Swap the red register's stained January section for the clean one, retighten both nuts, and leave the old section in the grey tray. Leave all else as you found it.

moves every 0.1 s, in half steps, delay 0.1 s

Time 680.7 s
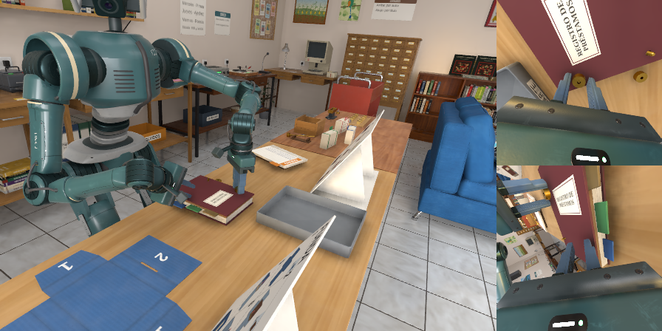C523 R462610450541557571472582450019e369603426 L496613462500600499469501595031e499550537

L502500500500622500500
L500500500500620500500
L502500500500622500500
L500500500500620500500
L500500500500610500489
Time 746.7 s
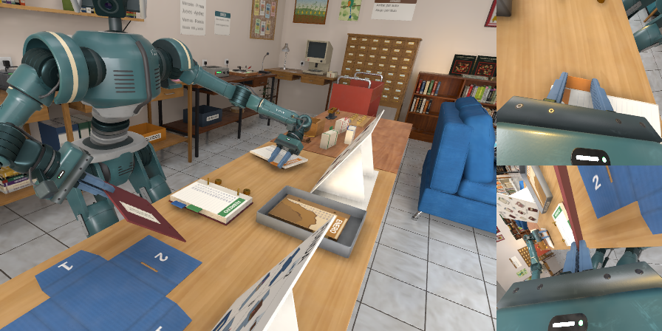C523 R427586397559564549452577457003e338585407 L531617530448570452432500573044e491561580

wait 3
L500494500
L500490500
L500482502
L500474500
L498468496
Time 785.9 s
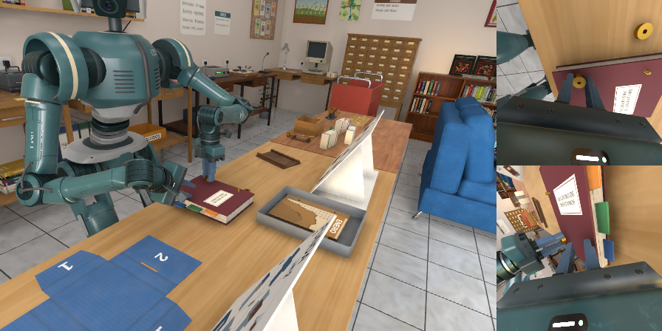C523 R462610451542557571474582450019e368602423 L470612477499600499564500423023e493569548

L500500500500550500496
L500500500500596500500
L500500500500618500500
L500500500500618500500
L502500500500618502500
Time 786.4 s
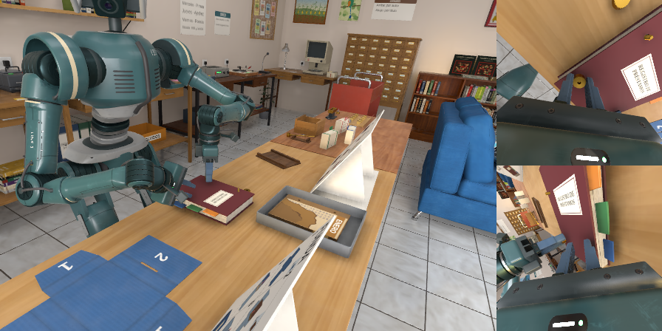C523 R462610451542557571474582450019e368602423 L470612477499600500510500400023e495565548

L502500500500622502500
L502500500498620500500e514466498
L502500500498620500500
L502500500500620500500
L502500500500620500500
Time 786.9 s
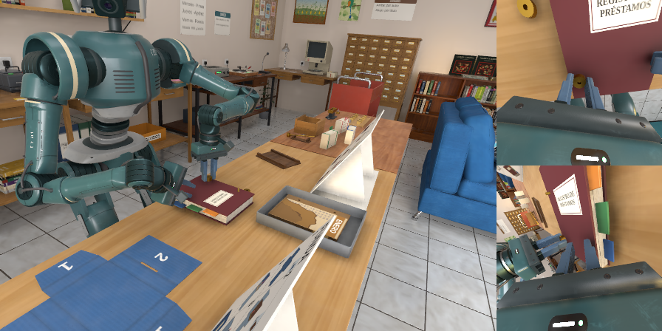C523 R462610451542557571474582450019e368602423 L470612477499600499415499447023e498557547

L502500500500620500500
L502500500500618500500
L502500500500622500500
L502500500500620500500
L502500500500622500500
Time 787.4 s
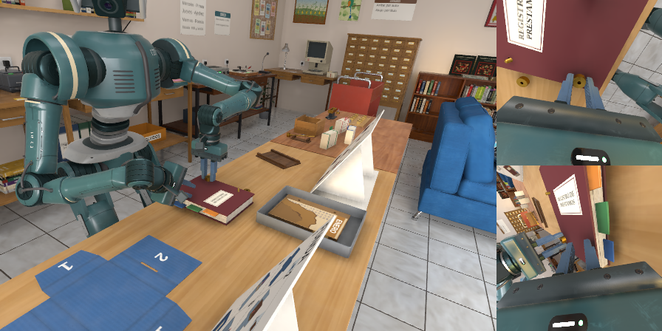C523 R462610451542556571474582450019e368602423 L470612477499600499415500553023e500551546

L502498500500620500500
L502498498500620500500
L502498498500620500500
L504498498500620500500
L504498498500622500500
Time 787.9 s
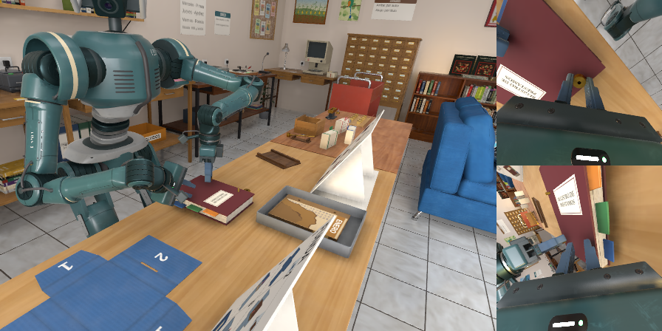C523 R462610451542557571474582450019e368602423 L470612477499600499510501599023e502545544

L504498498500620500500
L504498498500620500500
L504498498500620500500
L504498498500612500500
R500508500 L504498498500572500500
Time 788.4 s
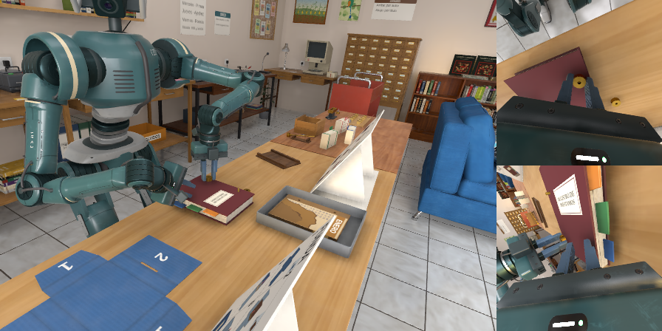C523 R462610451542557571474582450019e368602423 L470613477499600500594501534023e502541543

L504498498498526500500
hold
hold
L502498498500498498510
L502498498500498498508
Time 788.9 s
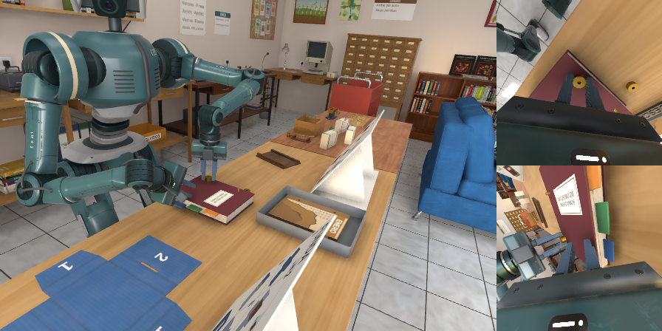C523 R462610451542556571474582450019e368602423 L470613477499600499600501501023e502539543

hold
hold
L500502500500492502500
L500502500500450502500e500502502
L502500500500406500500
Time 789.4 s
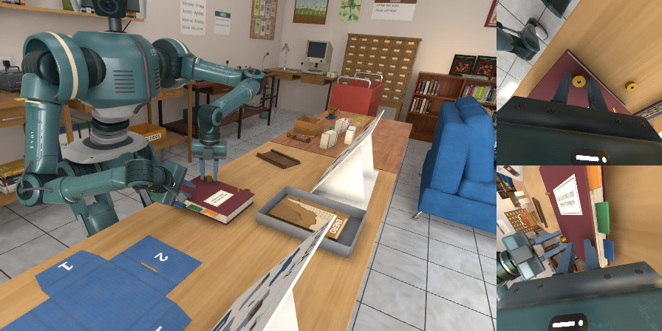C523 R462610451542556571474582450019e368602423 L470612477499600499600501504031e502539543

L502500500500384500500
L500500500500378500500
L500500500500380500500
L500500500500382500500
L500502500500382500500
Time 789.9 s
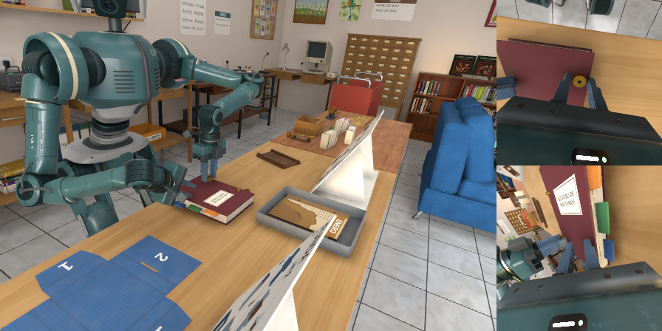C523 R462610451542557571474582450019e368602423 L470612477499600499549501587031e502543544

L500502500500378500500
L500502500500380500500
L500500500500380500500
L500500500500380500500e496514502
L500500500502380500500
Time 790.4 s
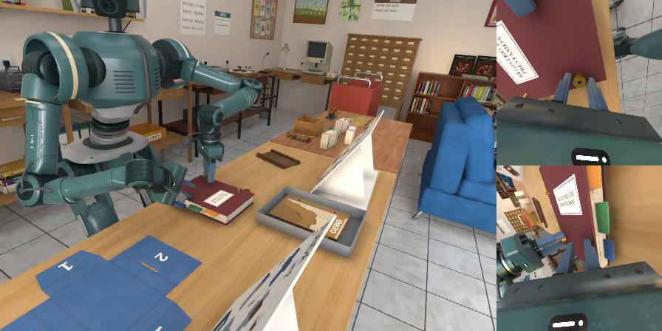C523 R462610451542557571474582450019e368602423 L470612477499600499443500582031e501549546

L500500498500378500500
L500502500500380500500
L500502500500380500500
L500500500500380500500
L500500500502378500500
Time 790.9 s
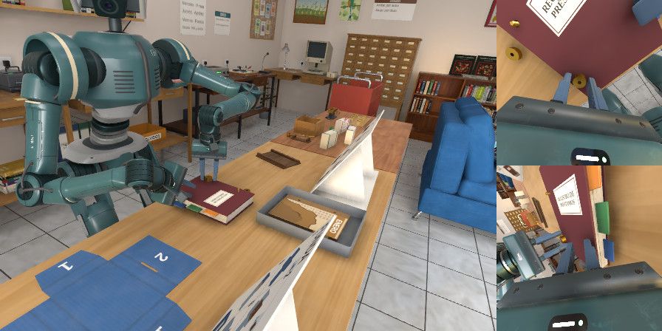C523 R462610451542557571474582450019e368602423 L470612477499600499401499485031e499555547

L500500500502380500500
L500502498500380500500
L500502500500382498500
L500500500502380500500
L500500500502380500500
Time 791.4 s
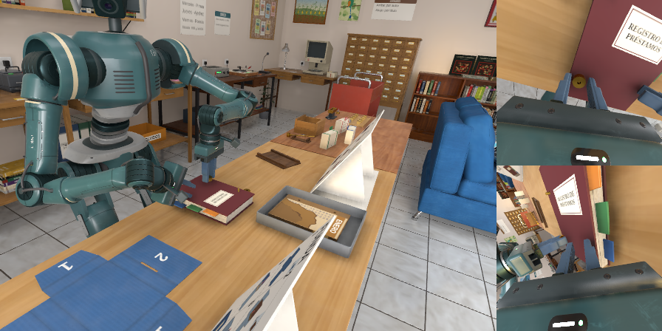C523 R462610451542557571474582450019e368602423 L470612477499600499470499404031e496562548

L500502500502380500500
L500502500500388500489e488520501
L500500500500430500500
L502500500500474500500
L500500500502496500500
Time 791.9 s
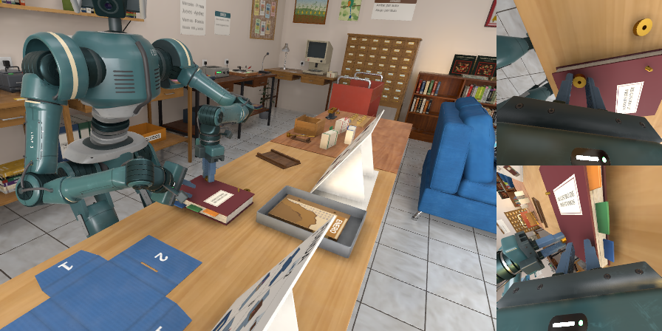C523 R462610451542557571474582450019e368602423 L470612477499600499562500422024e493568548

L500500500502508500500
L500500500500550500495
L500500500498594500500
L500500500500616500500
L500500500500620500500
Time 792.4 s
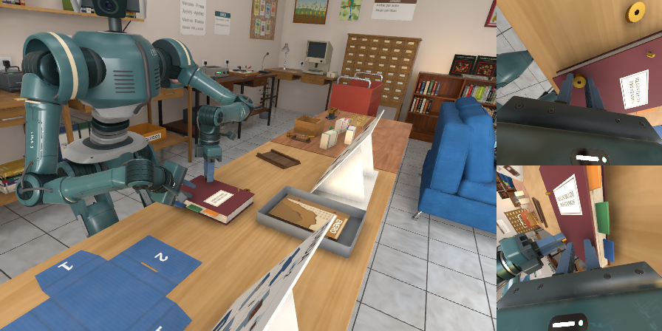C523 R462610451542556571474582450019e368602423 L470612477499600499533500405023e495566548

L502500500500622500500
L502500500500622502500
L502500500500620502500
L502500500498620500500
L502500498498620500500
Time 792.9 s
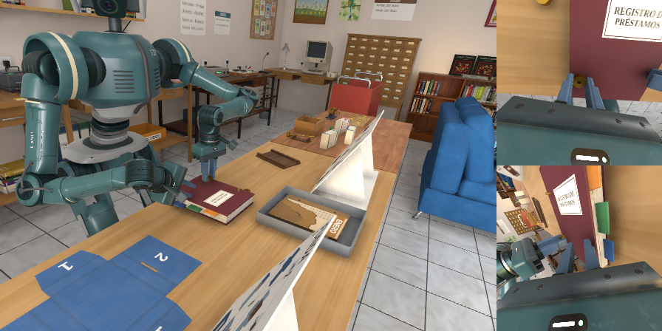C523 R462610451542556571474582450019e368602423 L470612477499600500429499430023e498558547

L502500498500620500500
L502500498500622500500
L502500498498620500500
L502500498498620500500
L502500498500618500500
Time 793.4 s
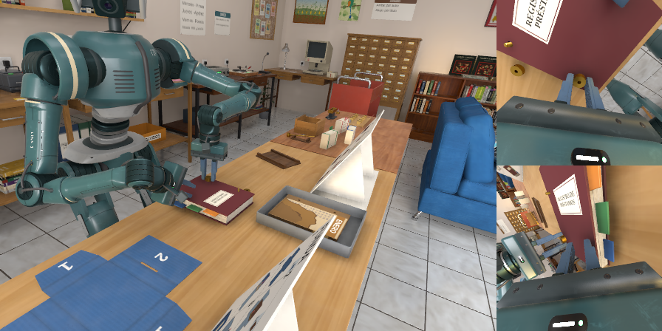C523 R463610451542557571474582450019e368602423 L470612477499600499406500534023e500552546

L502500498500620500500
L502500498500620500500
L502500498500622500500
L502500498500620500500
L502500498500620500500
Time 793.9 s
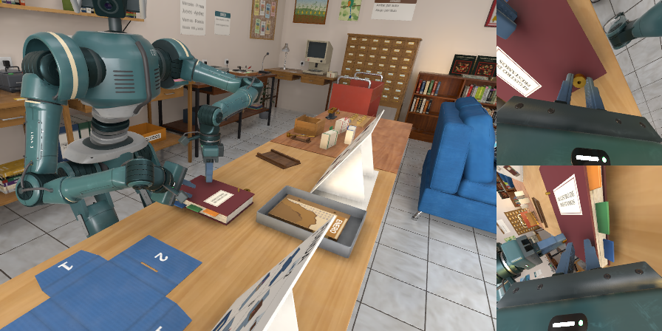C523 R463610451542557571474582450019e368602423 L470613477499600499489501599023e501546545

L502500498500620500500e505472493
L502500498500620500500
L502500498500620500500
L502500498500620500500
L502500498500612500510
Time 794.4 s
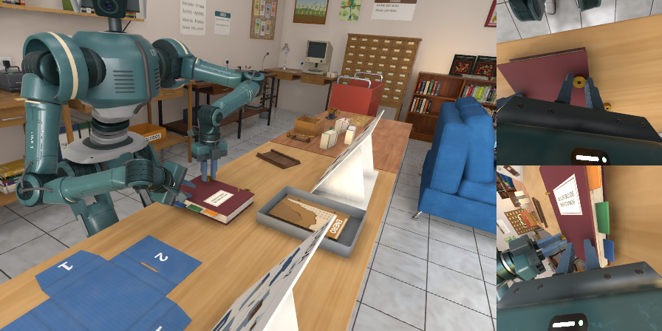C523 R463610451542557571474582450019e368602423 L470613477499600499585501553023e502540543

L502500498500570500508
L502500500500524500500
L500500500500504500500
L500500500500492500500
L500500500500450500500
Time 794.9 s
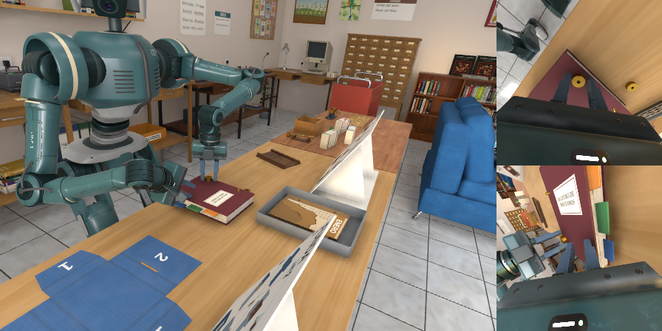C523 R463610451542556571474582450019e368602423 L470613477499600499600501502031e503538542

L500500500500406500500
L500502500500384500500
L500502500500378500500
L500500500500380500500
L500500500500380500500
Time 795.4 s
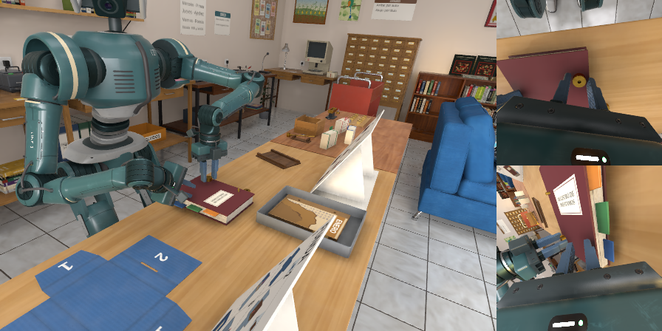C523 R463610451542556571474582450019e368602423 L470613477499600499568501574031e502542544

L500502500500380500500e496516502
L502500500500378500500
L500500500500380500500
L500500500500380500500
L500502500500382500500
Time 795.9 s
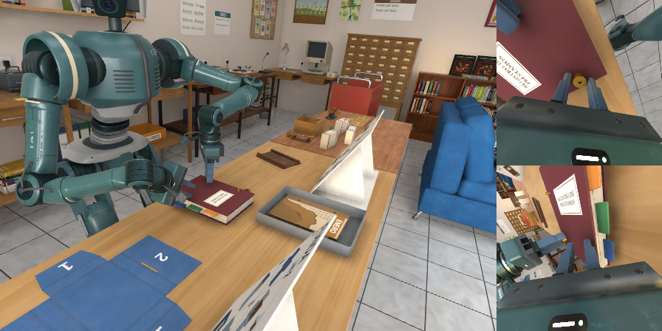C523 R463610451542556571474582450019e368602423 L470612477499600499462500593031e501547545

L500502500500380500500
L500500500500380500500
L500500500500382500500
L500500500500380500500e494518503
L500502500502378500500
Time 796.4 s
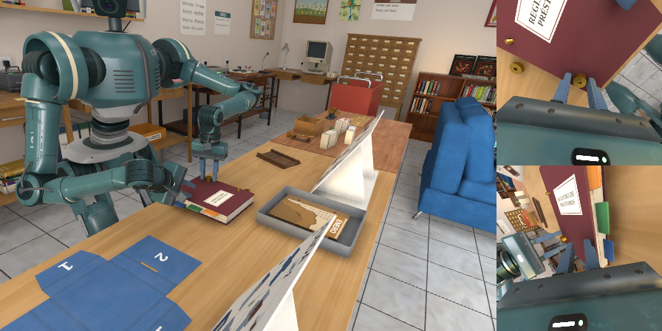C523 R463610451542557571474582450019e368602423 L470612477499600499400499508031e499554547

L500502498502380500500
L500500498500382498500
L500500500500380498500
L500500500500380500500
L500502500500380500500
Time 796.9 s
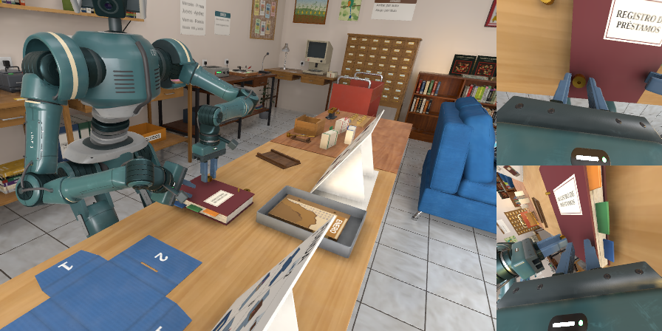C523 R463610451542556571474582450019e368602423 L470612477499600499450499413031e497560548

L500502500502382500500
L500500500502382500500e488522500
L500500500502386500500
L500500500500430500500
L500502500500476500500
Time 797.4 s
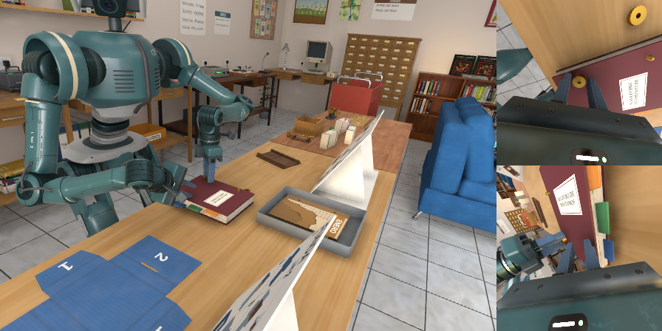C523 R463610451542557571474582450019e368602423 L470612477499600499555500416031e493567548

L500502500500496500500
hold
L500500500500500500489
hold
hold
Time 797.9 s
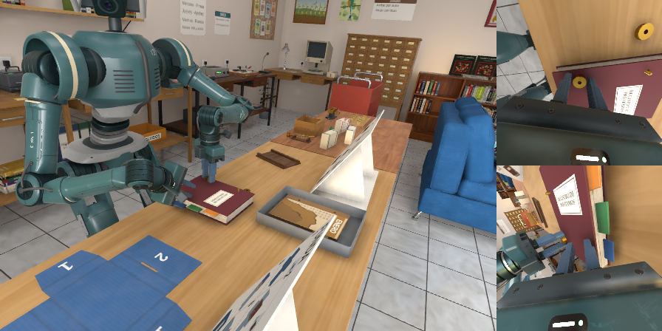C523 R463610451542556571474582450019e368602423 L470613477499600499564500423027e493568548

L500500500
L500500500500510500500
L500500500500550500496
L500500500500594500500
L500500500500616500500
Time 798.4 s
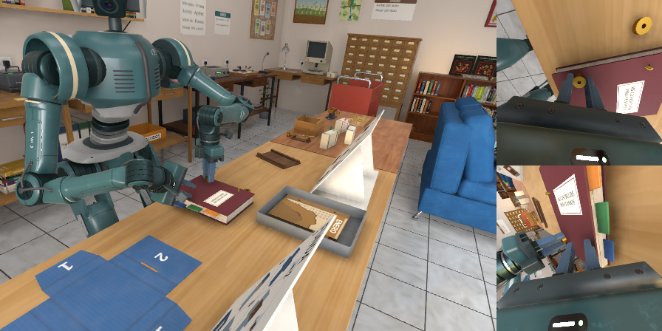C523 R463610451542556571474582450019e368602423 L470613477499600499551500414023e494567548

L502500500500620502500
L502500500500620502500
L502500500500620500500
L502500500498622500500
L502500498498620500500
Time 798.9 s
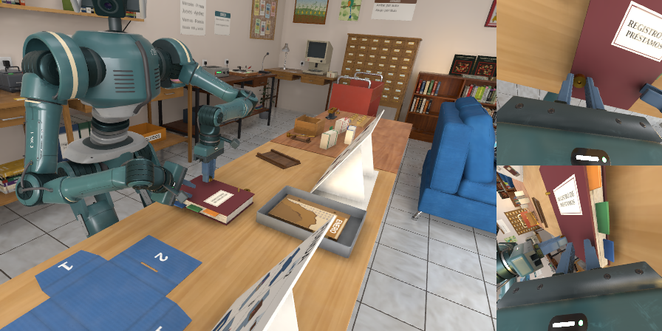C523 R463610451542556571474582450019e368602423 L470613477499600500447499415023e497560547

L502500498498620500500
L502500498500622500500
L502500498500620500500
L502500498498620500500
L502500498498622500500
